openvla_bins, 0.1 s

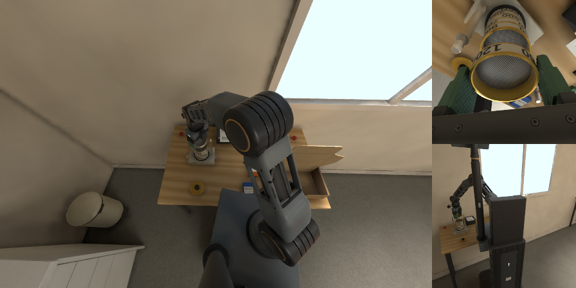R -85 -21 712, 0 54 84, 64 -65 42, 75. Base. Head 13 58. Camera 782, 0 -53 -85

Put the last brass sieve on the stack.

128 131 133 128 128 128 178 128 128 128 128 128
